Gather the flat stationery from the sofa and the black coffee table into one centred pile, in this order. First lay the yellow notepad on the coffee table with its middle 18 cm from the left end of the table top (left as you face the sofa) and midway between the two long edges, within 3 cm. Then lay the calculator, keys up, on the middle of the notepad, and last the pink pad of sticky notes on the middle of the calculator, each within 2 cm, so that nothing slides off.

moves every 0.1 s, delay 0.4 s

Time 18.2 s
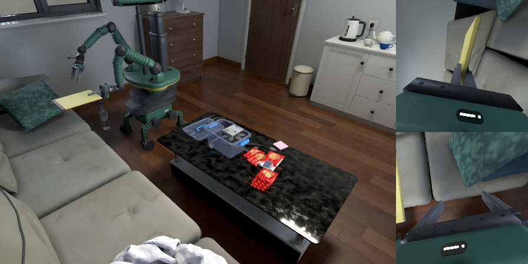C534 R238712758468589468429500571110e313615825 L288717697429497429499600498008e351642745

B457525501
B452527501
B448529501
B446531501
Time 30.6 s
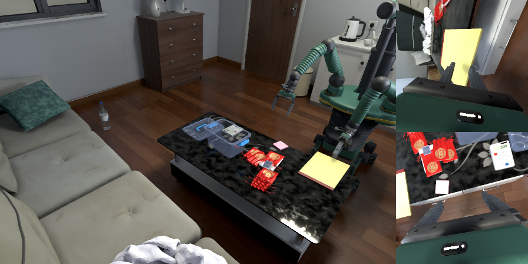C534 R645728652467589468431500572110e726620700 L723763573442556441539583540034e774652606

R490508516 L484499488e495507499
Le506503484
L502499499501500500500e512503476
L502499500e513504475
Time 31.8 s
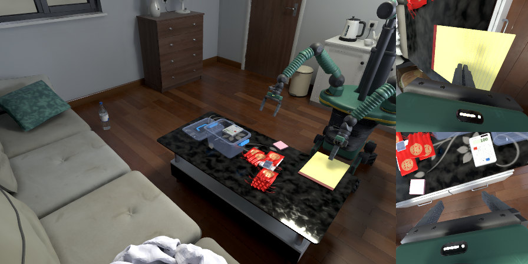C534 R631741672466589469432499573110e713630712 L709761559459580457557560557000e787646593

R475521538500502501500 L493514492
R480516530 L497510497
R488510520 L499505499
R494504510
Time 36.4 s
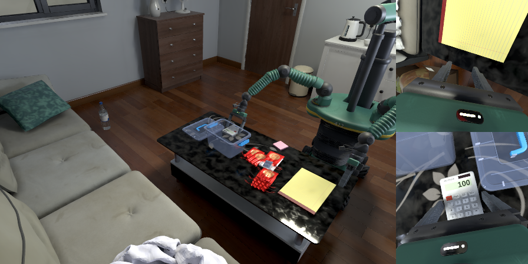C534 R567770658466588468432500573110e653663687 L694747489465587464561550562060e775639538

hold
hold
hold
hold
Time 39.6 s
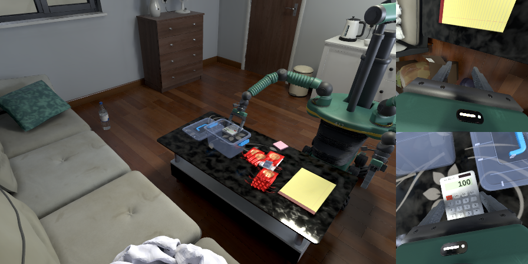C534 R567768659466588468432500573099e658676705 L714742481465587465561549562060e791636538

R550492460500499499500
R550496455
R549496453
R548497452
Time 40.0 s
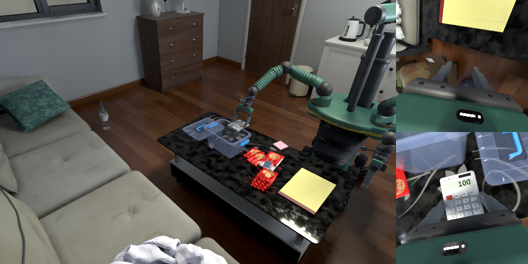C534 R579757656465588468432499573099e665661709 L714742481465587465561550562060e791636538

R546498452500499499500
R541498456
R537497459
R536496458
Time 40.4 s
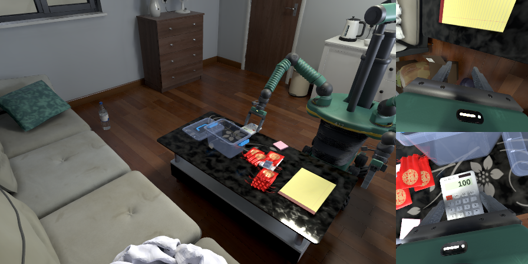C534 R600755638465588468432500573099e668642696 L714742481465587465561550562060e791636538

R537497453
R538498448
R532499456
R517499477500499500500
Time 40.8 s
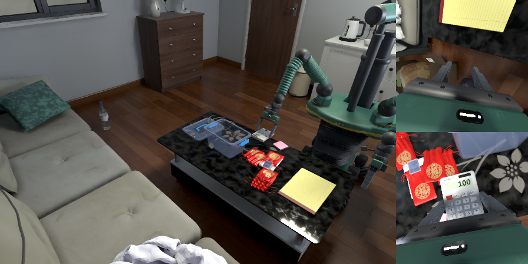C534 R617755619466588468431500573099e674628665 L714742481465587465561550562060e791636538

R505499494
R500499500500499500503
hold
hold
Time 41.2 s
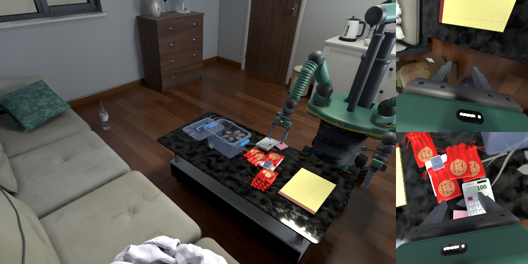C534 R632754599466588468432500573089e686625641 L714742481465587465561550562060e791636538

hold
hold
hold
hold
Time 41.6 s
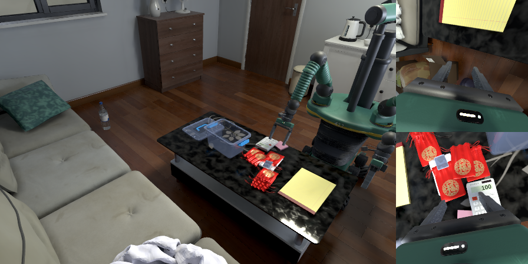C534 R633754598466588468431500572092e687625640 L714742481465587465561550562060e791636538

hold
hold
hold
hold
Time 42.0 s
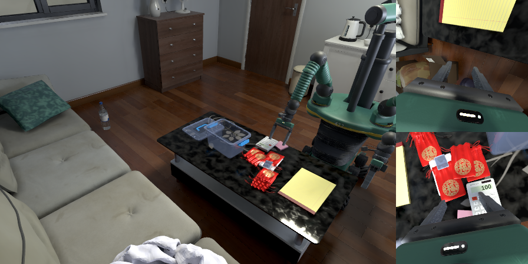C534 R633754598466588468431500572092e687625640 L714742481465587465561550562060e791636538

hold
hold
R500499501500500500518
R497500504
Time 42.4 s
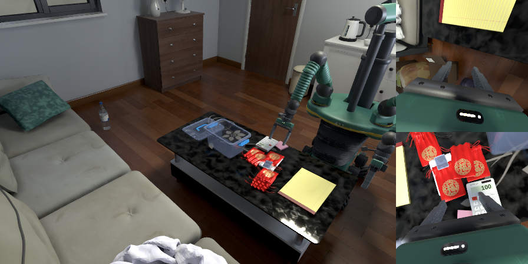C534 R633754598466588468431500572092e687625640 L714742481465587465561550562060e791636538

R492501508501500499500
R486503514502501497500
R481505519503501496500
R478506521504501496500
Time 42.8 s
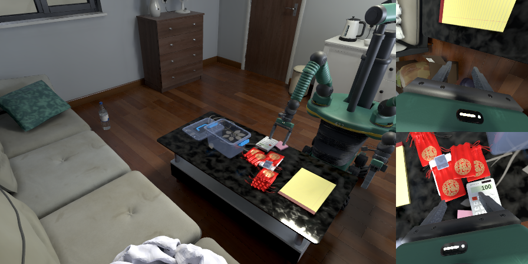C534 R633754598466588468431500572096e686625640 L714742481465587465561550562060e791636538

R478505521503501496500
R483503516502501497500
R489502511501500498500
R495500506501500499500
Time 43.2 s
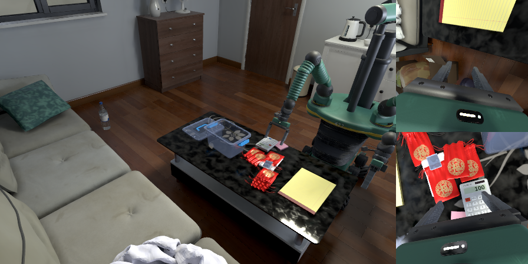C534 R629756602468590470431500573110e679627647 L714742481465587465561550562060e791636538

hold
hold
hold
hold
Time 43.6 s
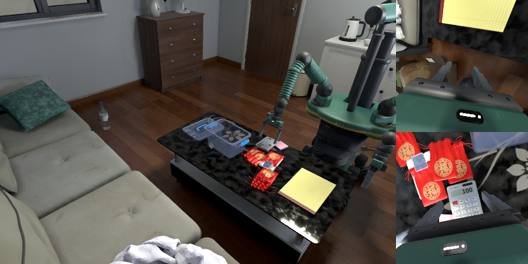C534 R620759610473593474432500573110e671631659 L714742481465587465561550562060e791636538

hold
R501500500
hold
hold
hold
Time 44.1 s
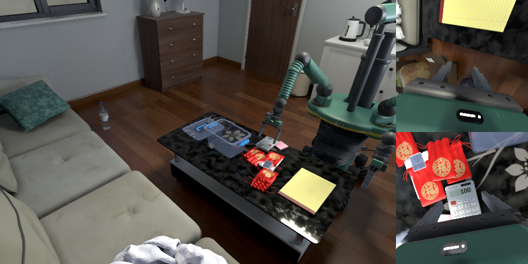C534 R620759610473593475432500573110e670632660 L714742481465587465561550562060e791636538

R502501502499500500500
R504505504498499500500
R505510505497499501500
R505514505
R504516503498500500500
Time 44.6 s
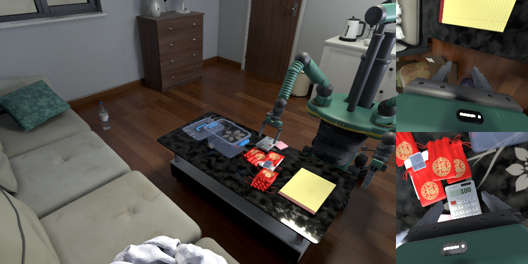C534 R620759610473593475432500573110e670632659 L714742481465587465561550562060e791636538

R502515501499500500500
R501511501
R500507501
hold
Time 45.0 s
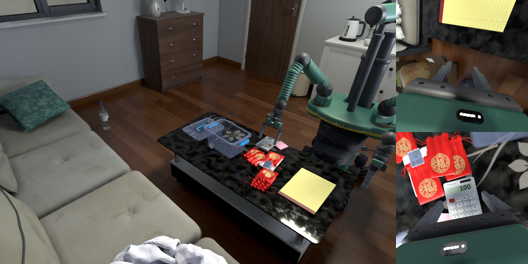C534 R621763612473592472431502573110e670633657 L714742481465587465561550562060e791636538

hold
hold
R501499500500500500482
hold
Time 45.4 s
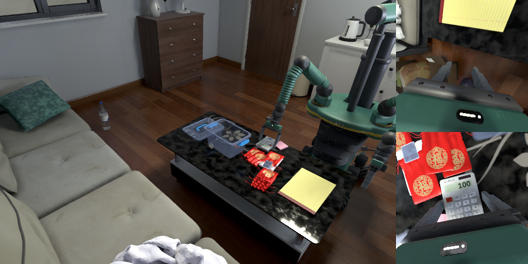C534 R622769612473592471431503573110e668636653 L714742481465587465561550562060e791636538

hold
hold
R500495500
R500490500
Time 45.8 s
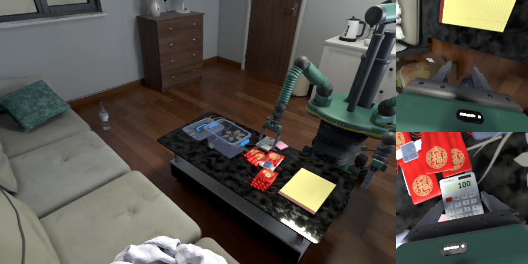C534 R622769612473592471431503573100e667636652 L714742481465587465561550562060e791636538

R501483496500500500490
R504475489
R508473477
R513476463499500501500
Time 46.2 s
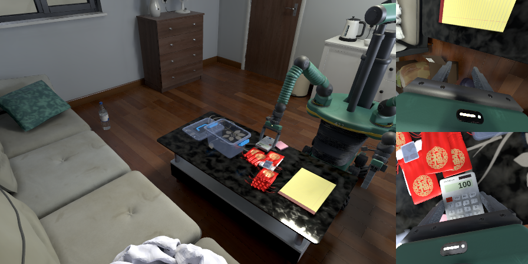C534 R622768612473592471431503573099e668636653 L714742481465587465561549562060e791636538

R516483451499499502500
R518489445499499502500
R518492442499499503500
R519493440499499503500
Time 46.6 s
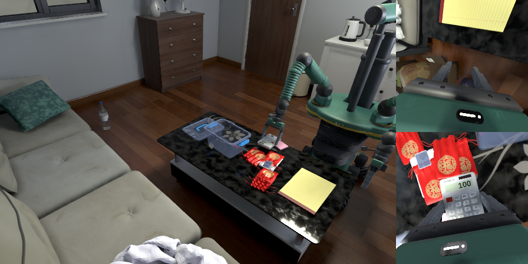C534 R623760607473592471431503573099e672631655 L714742481465587465561550562060e791636538

R519493439499499503500
R519495440499499503500
R520497441
R519499441499499502500e511518469
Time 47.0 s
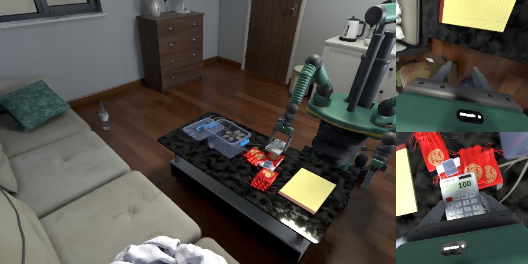C534 R631756581471591470430501572099e680629639 L714742481465587465561550562060e791636538

R519502441
R519504441
R520504441
R520504441
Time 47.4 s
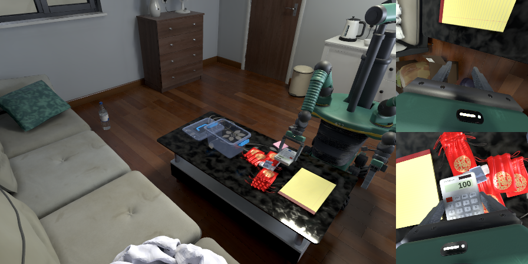C534 R640755556468590469430500571099e689634622 L714742481465587465561550562060e791636539

R519505442
R517506445
R514509454
R510513468
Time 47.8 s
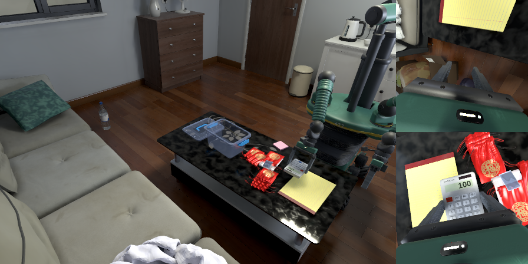C534 R647757533468589469429499571099e692644610 L714742481465587465561550562060e791636539

R505516482
R501516493
R499512500
R499506501
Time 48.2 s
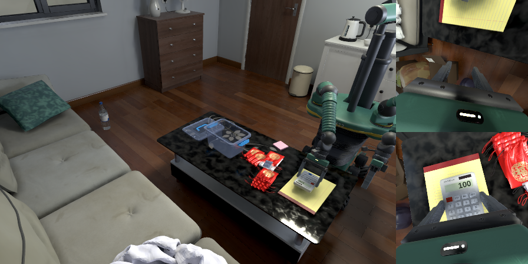C534 R655761509468590469429499571099e696662598 L714742481465587465561550562060e791636539

R499502501499500500500
hold
hold
hold
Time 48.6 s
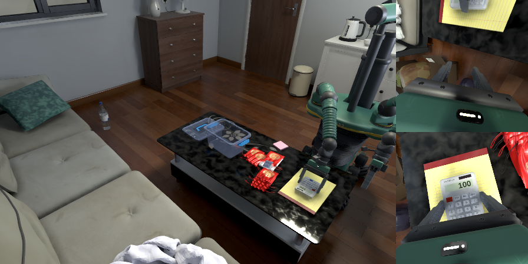C534 R656768505468589468429499571099e697671595 L714742481465587465561549562060e791636539

hold
hold
R500497502
hold
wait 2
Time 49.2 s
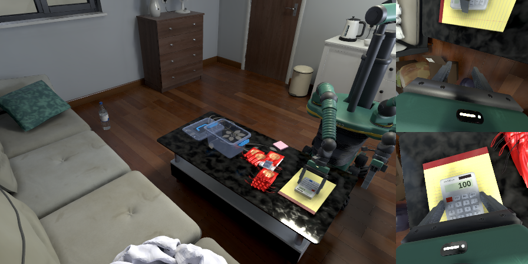C534 R656769505468589468429500571099e697672595 L714742481465587465561549562060e791636539

hold
R500499501500500500511
hold
R500499501
hold
R500498501
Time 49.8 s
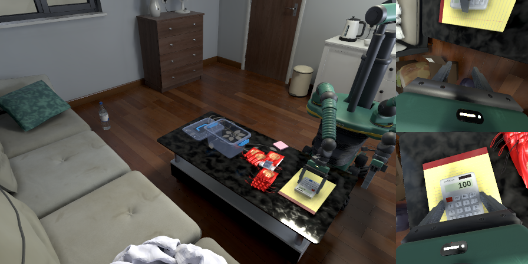C534 R656768505468589468429500571099e697672595 L714742481465587465561549562060e791636539

R500492501
R500484502
R500475505
R499469512500501500500
R498471527500502500500
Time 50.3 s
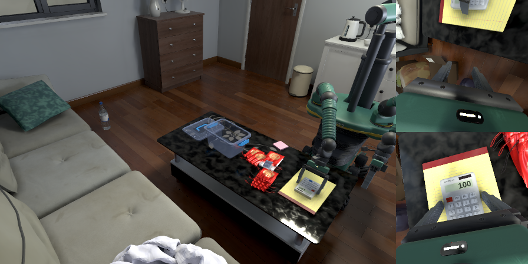C534 R656769505468589468429500571110e697672595 L714742481465587465561550562060e791636539

R496478543501503499489
R495487555501504499500e498456525
R494493562501505499494
R494496566501505499500
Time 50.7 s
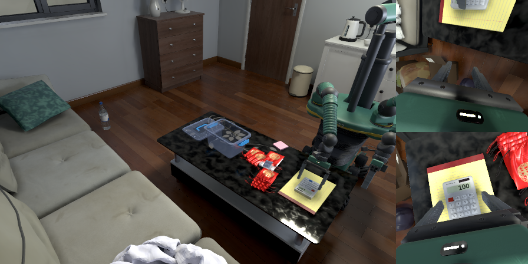C534 R656760508467589468430500571110e697663597 L714742481465587465561549562060e791636539

R494497567501505499500
R494498567502506499500
R494499566502506499500
R494500566502505499500
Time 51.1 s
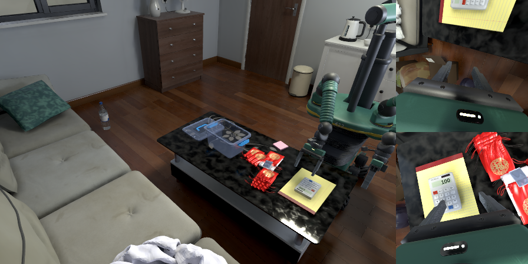C534 R654754529466589470434500575096e697644607 L714742481465587465561549562060e791636538

R494501566501505499500
R494501566501505499500
R494502566501505499500
R494503565502505499500
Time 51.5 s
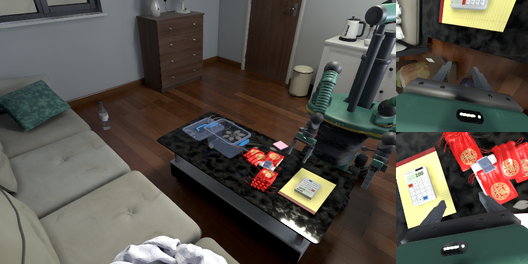C534 R651753556465590473440500580096e701631617 L714742481465587465561549562060e791636538

R494505563502505499500
R495509555501505499500
R496512543501504499500
R498513526
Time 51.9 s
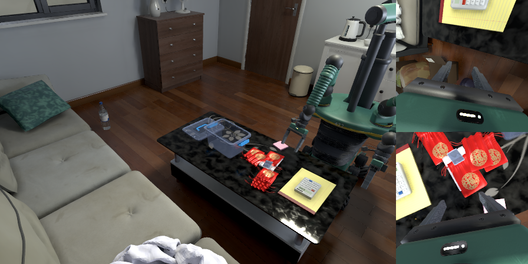C534 R648753581465590476445501583096e705625624 L714742481465587465561549562060e791636538

R499511512e497511485
R499505504
R500501501
hold
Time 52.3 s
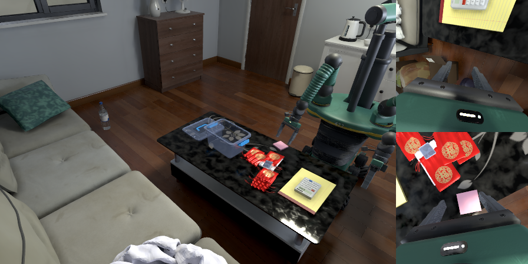C534 R646757607465591480451500587096e703624626 L714742481465587465561550562060e791636538

hold
hold
hold
R500499500
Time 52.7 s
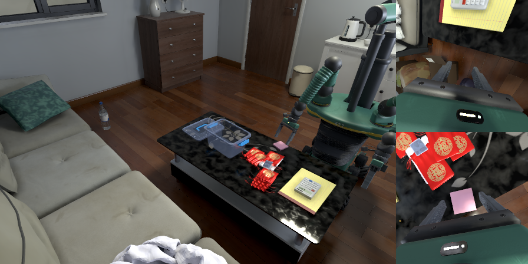C534 R645761610465591481451500587096e702627622 L714742481465587465561550562060e791636538

hold
R500499500
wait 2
R500502501
R501506502
R501511502499500500500
R501515502
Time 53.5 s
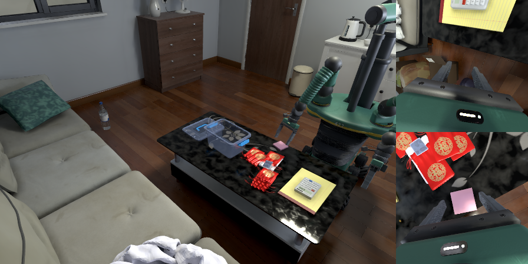C534 R645761610465591481451500587096e702627622 L714742481465587465561550562060e791636538

R501516501
R501514500
R501509500
R500505501
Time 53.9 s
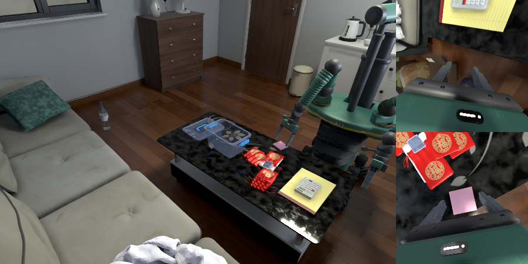C534 R646765610465591480451500587096e702630619 L714742481465587465561550562060e791636538

R500502501
hold
hold
hold
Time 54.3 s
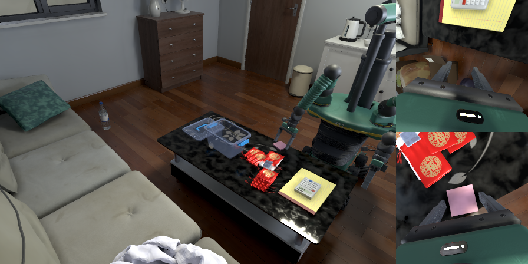C534 R646770610465591480451500587096e700636613 L714742481465587465561549562060e791636538

R500499500500500500472
hold
hold
hold
hold
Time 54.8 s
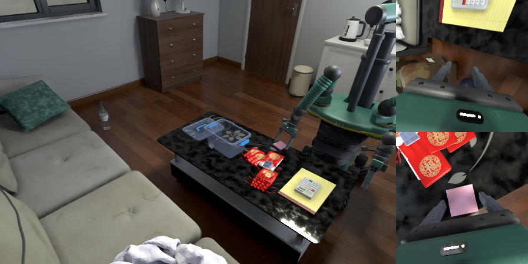C534 R646771610465591480451500587096e700637612 L714742481465587465561550562060e791636538

hold
R500496501500500500490
R500490501
R500481499
R501470494
R502468481499498500500
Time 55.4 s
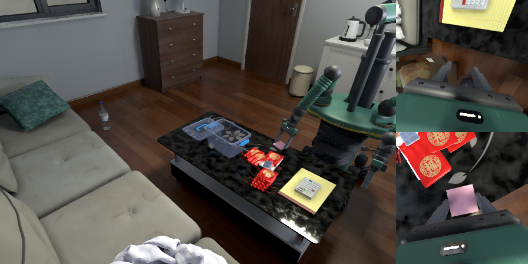C534 R646771610465591480451500587075e700637612 L714742481465587465561550562060e791636538

R503473464499497501500
R504482449500496501500
R506489438500496501500
R506493433499495501500
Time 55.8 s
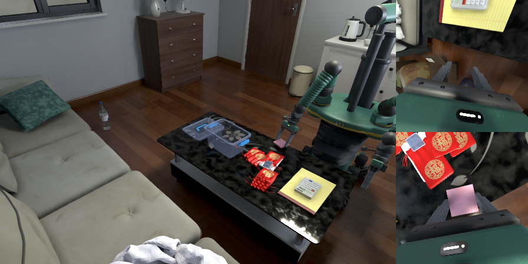C534 R646763609465591480451500587075e702630619 L714742481465587465561549562060e791636538

R506495433498494500500
R506496433498494500500
R506497433498495501500e488518484
R506498432498495501500e488523480
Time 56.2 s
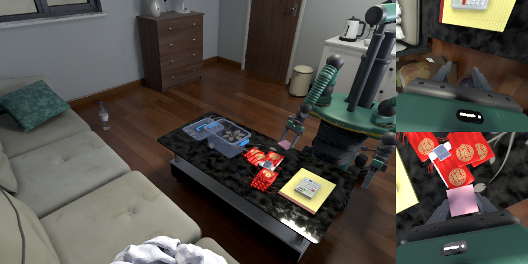C534 R647756592464591479447499585075e705625623 L714742481465587465561550562060e791636538

R506498432498495501500e489527478
R506499433498495501500
R506501433498494501500
R506502433499494501500
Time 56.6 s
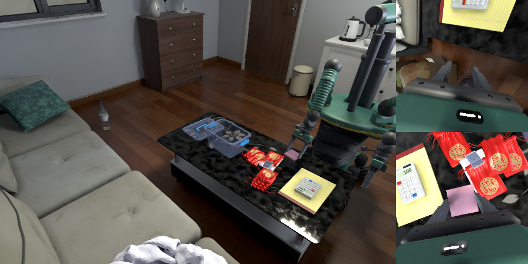C534 R650754563466591475441500581075e701631618 L714742481465587465561550562060e791636538

R505504435499495501500
R505507445498495501500
R503513461
R502516477498498501500
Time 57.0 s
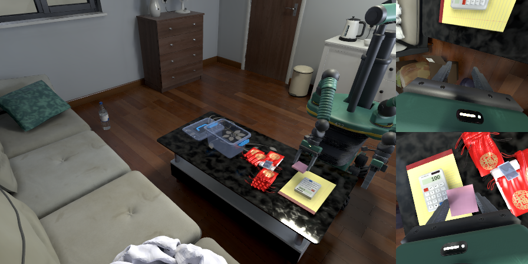C534 R653755531467590471435500576075e696644608 L714742481465587465561550562060e791636539

R501517490
R500514498499499501500
R500509501
R500503501
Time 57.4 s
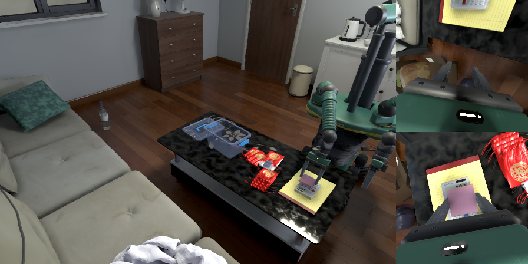C534 R655758508468590469431500572075e695664598 L714742481465587465561550562060e791636539

R500500501
hold
hold
R500500501500500500519
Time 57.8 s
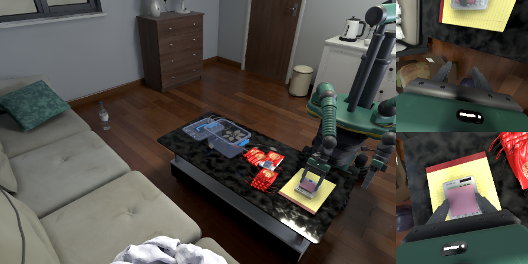C534 R656765505468589468430501571075e696670596 L714742481465587465561550562060e791636539

hold
hold
hold
R500496501
R500491501
